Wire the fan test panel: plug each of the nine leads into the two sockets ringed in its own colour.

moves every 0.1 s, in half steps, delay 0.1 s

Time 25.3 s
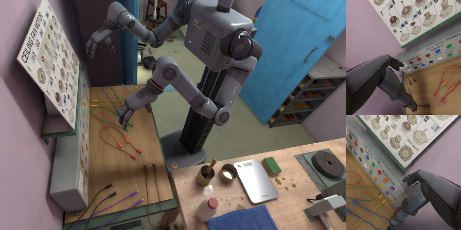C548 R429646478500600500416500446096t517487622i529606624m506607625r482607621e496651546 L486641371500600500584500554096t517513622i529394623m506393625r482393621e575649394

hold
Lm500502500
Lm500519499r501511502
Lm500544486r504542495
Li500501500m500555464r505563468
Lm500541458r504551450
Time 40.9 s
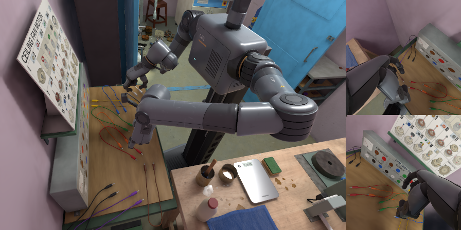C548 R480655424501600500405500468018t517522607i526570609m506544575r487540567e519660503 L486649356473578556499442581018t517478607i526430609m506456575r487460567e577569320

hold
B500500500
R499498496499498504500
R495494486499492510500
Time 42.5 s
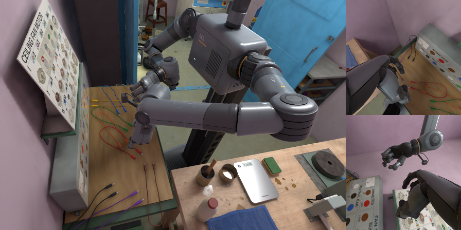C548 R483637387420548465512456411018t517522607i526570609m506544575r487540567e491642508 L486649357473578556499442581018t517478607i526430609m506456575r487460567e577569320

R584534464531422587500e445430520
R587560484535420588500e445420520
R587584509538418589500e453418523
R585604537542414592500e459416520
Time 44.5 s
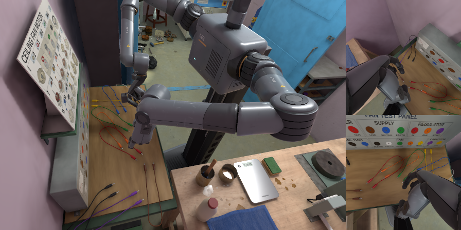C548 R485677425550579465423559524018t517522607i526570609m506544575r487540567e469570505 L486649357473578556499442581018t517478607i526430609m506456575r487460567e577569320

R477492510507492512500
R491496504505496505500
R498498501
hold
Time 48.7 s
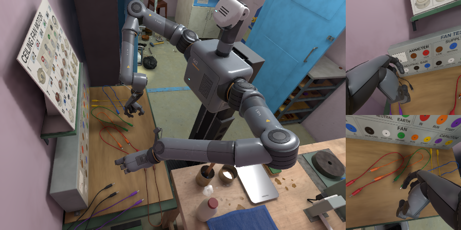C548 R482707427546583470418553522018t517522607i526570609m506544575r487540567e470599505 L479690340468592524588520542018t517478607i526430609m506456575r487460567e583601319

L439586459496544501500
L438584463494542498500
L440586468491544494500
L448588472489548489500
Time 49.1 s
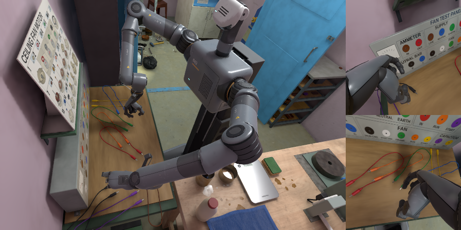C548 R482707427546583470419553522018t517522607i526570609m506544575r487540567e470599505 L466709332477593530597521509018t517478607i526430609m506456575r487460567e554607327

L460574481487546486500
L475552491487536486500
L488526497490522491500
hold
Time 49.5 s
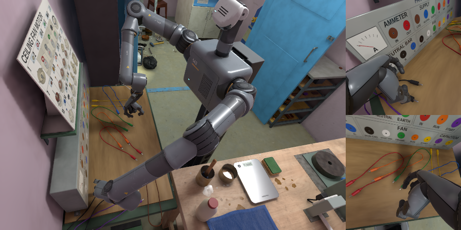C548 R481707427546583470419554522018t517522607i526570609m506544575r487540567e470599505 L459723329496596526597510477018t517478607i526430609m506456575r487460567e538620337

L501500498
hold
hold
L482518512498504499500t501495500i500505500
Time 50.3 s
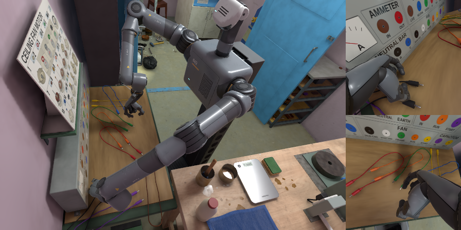C548 R482707427546583470419554522018t517522607i526570609m506544575r487540567e470599505 L454730331498597524595509471011t517473607i526435609m506456575r487460567e534632344

L500516500t500498500i500505500
L501510498t500497500i500505500
L500506500t500497500i500505500
Lt499497501i499505500
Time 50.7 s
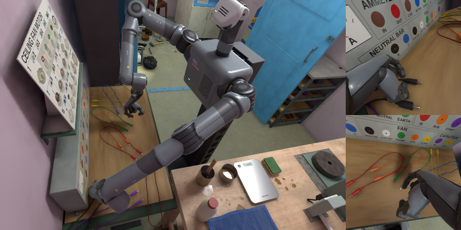C548 R482707427546583470418553522018t517522607i526570609m506544575r487540567e470599505 L454733331499597524595509470005t518471607i525442609m506456575r487460567e534635345

Lt499496501i499505500
Li499505499
Lt500495500i500504500
Lt500495500
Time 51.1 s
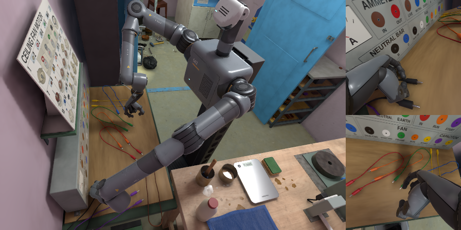C548 R482707427546583470418553522018t517522607i526570609m506544575r487540567e469599505 L455733331499597524595509470001t518469608i524448609m506456575r487460567e534635345

Lt499494499i500500499
L498504501t500496498i500503498
L498500501t500493497i499507496m500500497r500500498
L498490501t501490495i499510494r500500497
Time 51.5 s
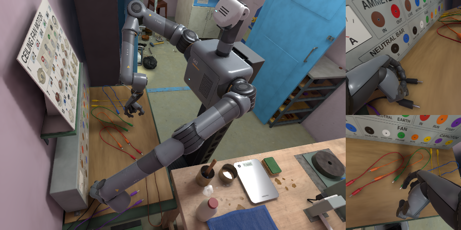C548 R482707427546583470418553522018t517522607i526570609m506544575r487540567e470599505 L454733331499597524595509470000t518466607i524449609m506456575r487460567e534634345

L499480502t501492496i499509495m500500497
L502470501t501495498i500505497m500500497r500500497
L502468501t502497499i500504498m500500497r500500497
L500478500m500500497r500500497
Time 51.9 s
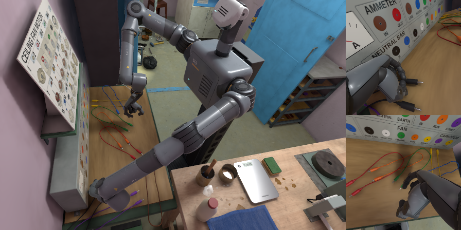C548 R482707427546583470419554522018t517522607i526570609m506544575r487540567e470599505 L454729332498597524595509470000t516465607i524451608m506456570r487460563e534628343

Lm500500497r500500497
Lt501496499m500500497r500499498
hold
hold
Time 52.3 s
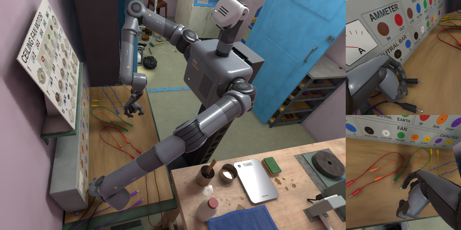C548 R482707427546583470419554522018t517522607i526570609m506544575r487540567e470599505 L454727331498597524595509470000t517466607i524451609m506456567r487459559e534627342

L504486501509488496500
L508472500519476493500
L514456502527464491500
L525446509532456490500
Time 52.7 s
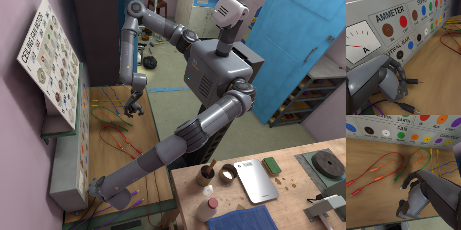C548 R482707427546583470419554522018t517522607i526570609m506544575r487540567e470599505 L455723332498594533598508482000t517465608i524450609m506456566r487459559e536621339

L535438516534452490500t501495498
L542440522531450492500m500500501
L543444524529448491500
L546450529527448491500m500500502r500500501
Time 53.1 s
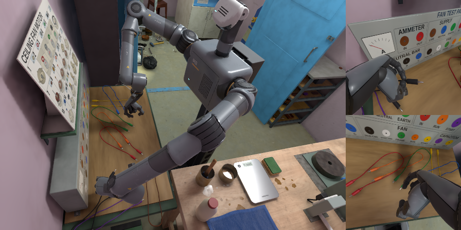C548 R482707427546583470419554522018t517522607i526570609m506544575r487540567e469599505 L462710336488584552598502521000t516465608i524450609m506456567r487459559e547603331

L546458531525448490500
L541464532523446490500m500500502r500500502
L533474532523446490500i500505497m500500501
L527484532522446489500t502494498i500506497
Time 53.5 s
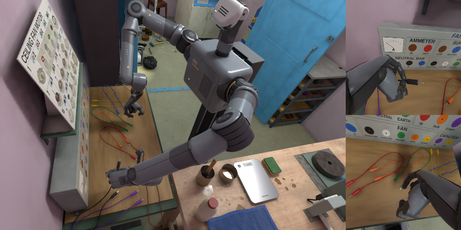C548 R482707427547583470419554522018t517522607i526570609m506544575r487540567e470599505 L471701343470575558581488557000t516465608i524450609m506456569r487459561e563596325

L521496528520448487500i500506496m500500499r500500499
L515502523521448485500
L505510520521448485500
L495516519521448483500t502492497i499507496m500500499r500500499
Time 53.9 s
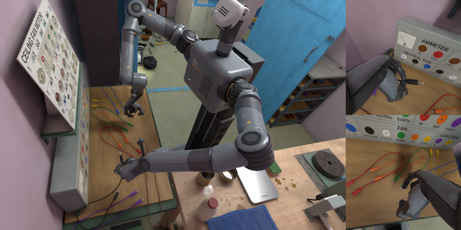C548 R482707427546583470419553522018t517522607i526570609m506544575r487540567e470599505 L474700348454570555551470581000t516465608i524451609m506456568r487459560e575608319

L485524517524448481500e459522508
L479532515526450480500t502491496i499508494m500499498r500499499
L473536509528452481500t502494498i500506496
L467540506532454482500t502495498i500505497m500500501r500500501
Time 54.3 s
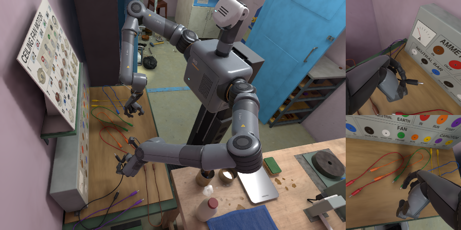C548 R482707427546583470419554522018t517522607i526570609m506544575r487540567e470599505 L471705351444568548512450586000t516464608i524451609m506456566r487458559e566613321

L462542502536456483500
L458544501538458483500
L453544498541460484500i500506496m500500501
L454542494542464489500t502493497
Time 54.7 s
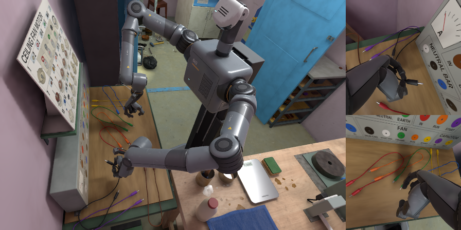C548 R482707427546583470418553522018t517522607i526570609m506544575r487540567e470599505 L462715352437563546478429567000t516465608i524451609m506456568r487458560e557624324

L460534494537470493500i499507495
L471522492528480497500t502492497i499508495m500500499r500500499
L485510494515490500500
Lt502491496i499509494m500500498r500500498
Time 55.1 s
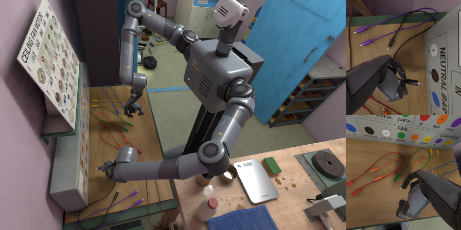C548 R482707427546583470419553522018t517522607i526570609m506544575r487540567e470599505 L454721351431555548463417542000t516464608i524451609m506456568r487458560e555634327

Lt503490495i499509493m500500498
Lt502494497i499506495m500500497r500499498
L496502499500498500500t502495498i499505496m500500499
L482516497502492494500
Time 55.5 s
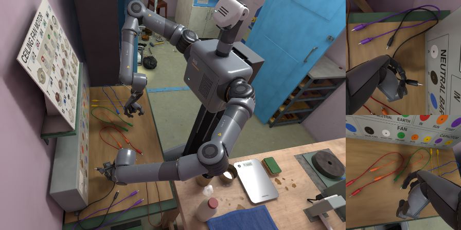C548 R482707427546583470419554522018t517522607i526570609m506544575r487540567e470599505 L454721351431554548463417541000t515464608i524451609m506456565r487458558e554634327

L468526496504488486500r500500501
L464518495504488485500i500506496
L470506494504488486500m500499499r500500499
L481500495
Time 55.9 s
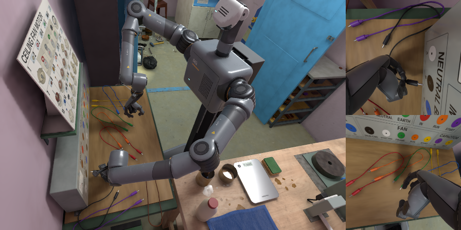C548 R482707427546583470419554522018t517522607i526570609m506544575r487540567e470599505 L447725349432559544453419535000t515464608i524451609m506456565r487457558e546638334

L488498497
L495498497498500499500
L497496497
L501490498
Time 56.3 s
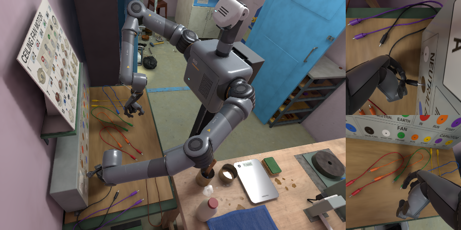C548 R482707427546583470418553522018t517522607i526570609m506544575r487540567e470599505 L445725348433560542450420534000t515464608i524451609m506455564r486457557e544639335

L501480496
L502474492
L501474490t503493497i500507495
Li499508495
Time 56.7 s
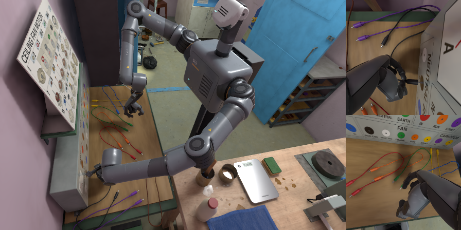C548 R482707427546583470419554522018t517522607i526570609m506544575r487540567e470599505 L446721347433561542450421535000t515464608i524450609m506455564r486457557e546636333

L497494497t503492496i499509494
Lt503491496
L498498499i499510493
L498498499t503490495
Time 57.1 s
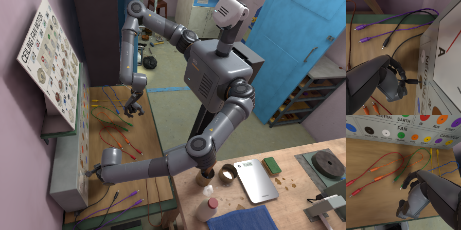C548 R482707427546583470419554522018t517522607i526570609m506544575r487540567e470599505 L446720347433561542450421534000t515464608i524450609m506455564r486457557e546636333

L490498497t504489495
L481498495i499511492
L473498493
L469498492
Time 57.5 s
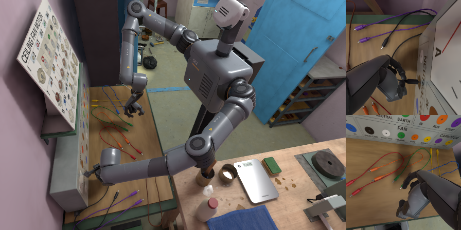C548 R482707427546583470418553522018t517522607i526570609m506544575r487540567e470599505 L444720346433561542450421535000t514464608i524450610m506455564r486457557e544637336

L471496492
L473496491
L471496492
R492504498 L475496493
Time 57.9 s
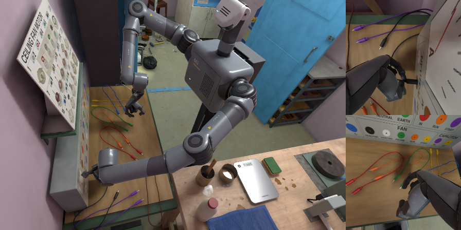C548 R483706427546583470418553522018t517522607i526570609m506544575r487540567e470599505 L443720346433561543449421534000t513462607i524449609m506455564r486457557e542638337

L485498496
L496498501
L498498501
hold
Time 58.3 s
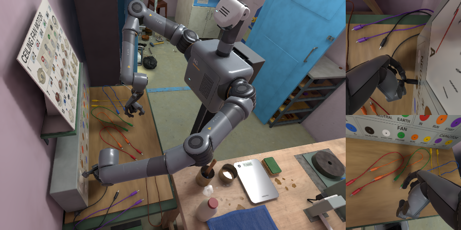C548 R482707427546583470418553522018t517522607i526570609m506544575r487540567e470599505 L443720346433561542450421534000t513462607i524449609m506455564r486457557e544637335

L496498501
hold
L496498501502500501500m500500499
L498500501t505497498i500505495m500501502r500501502
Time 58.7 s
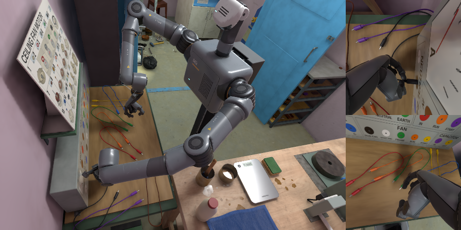C548 R482707427546583470419553522018t517522607i526570609m506544575r487540567e470599505 L443720346433561542450421534000t514462607i524449610m506455564r486457557e544637335

L501500502t504507500i501491499m500500506r500502506
L503500503t503513501i502482500m500502508r500501506
L510498501t503514502i502480501m500501508r500501506
L523494500t500510501i501488500m500500506r500501505
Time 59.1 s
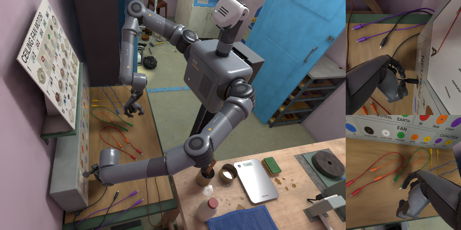C548 R482707427546583470419554522018t517522607i526570609m506544575r487540567e470599505 L444720346432560543450420534008t517471608i525437609m506457571r487459562e545636334

L532488496498502499500t500504500i500496500
L537484493491510495500r500500502
L538480496480518489500
L547472496471528486500
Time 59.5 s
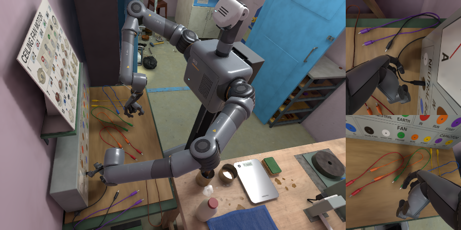C548 R482707427546583470419554522018t517522607i526570609m506544575r487540567e470599505 L451717345436564543450423540018t517478608i526430609m506456575r487460567e549630330

L555466494464536486500
L560462493462540488500
L560460491461540490500
L561458489461542492500
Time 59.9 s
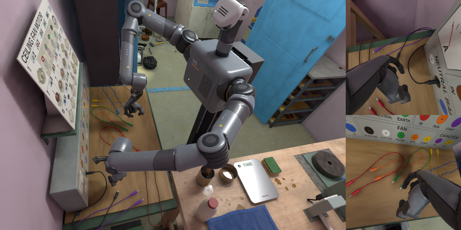C548 R482707427546583470419554522018t517522607i526570609m506544575r487540567e470599505 L463710344453580538459442570018t517478608i526430609m506456575r487460567e553617326

L557462486462542496500
L554464485463544498500e534442490
L548468484467544501500
L543472480468546504500
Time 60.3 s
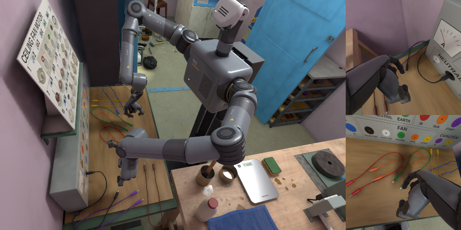C548 R482707427546583470419554522018t517522607i526570609m506544575r487540567e470599505 L476702340465590527485466593018t517478608i526430609m506456575r487460567e561605324

L537478477469548506500
L530486475473548509500
L522494473477548510500
L512502470480550511500
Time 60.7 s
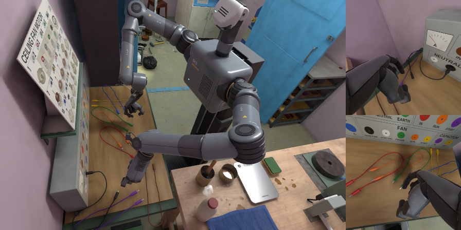C548 R482707427546583470419554522018t517522607i526570609m506544575r487540567e470599505 L483698335468593519521488597018t517478608i526430609m506456575r487460567e572600321

L502512468484552512500
L495522465489554511500
L485530463491554510500e509508496
L477540463494554507500e481508501
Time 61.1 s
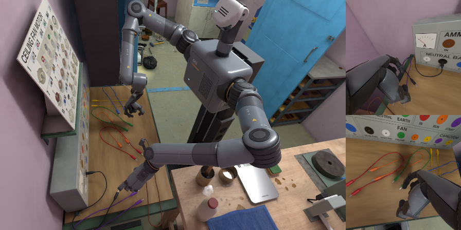C548 R482707427546583470419553522018t517522607i526570609m506544575r487540567e470599505 L483701328468592521558501582018t517478608i526430609m506456575r487460567e578602319

L470550465498554506500e448506509
L468556467501554502500
L465554468501556498500
L466552472500556494500
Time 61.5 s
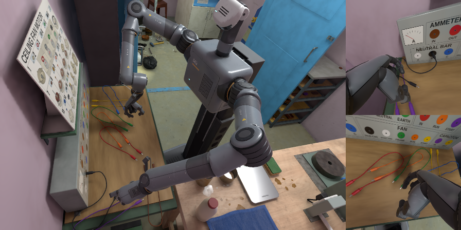C548 R482707427546583470418553522018t517522607i526570609m506544575r487540567e470599505 L478713321477592532586504551018t517478608i526430609m506456575r487460567e561603324

L472550482501552490500
L484540491501544490500
L490526497498532491500
L496512499499516496500
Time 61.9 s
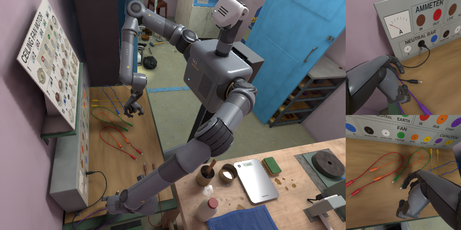C548 R482707427546583470419554522018t517522607i526570609m506544575r487540567e470599505 L473723317496593537599497517018t517478608i526430609m506456575r487460567e545612332

L500504500
hold
R500500500 L500498500498500499500
hold
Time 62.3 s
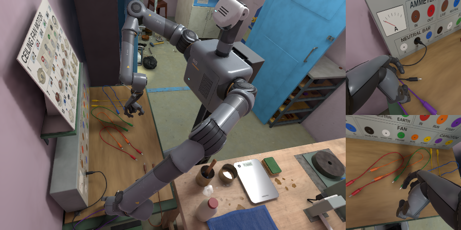C548 R482707427546583470419553522018t517522607i526570609m506544575r487540567e470599505 L473724317499593537599496513018t517478608i526430609m506456575r487460567e544613332

L500500500500500500500
L498504501t500497500i500503500
L484518506t500495500i499505500
L472534511i499505500
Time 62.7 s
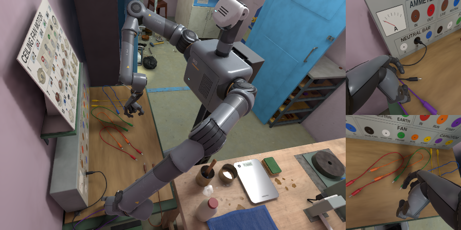C548 R482707427546583470419554522018t517522607i526570609m506544575r487540567e470599505 L472724317499593536599496512016t517476608i526431609m506456575r487460567e543615333

L477540510i499505500
L486534507i499505500
L496524501t500498500i499505500
L500516500t500497500i499505500
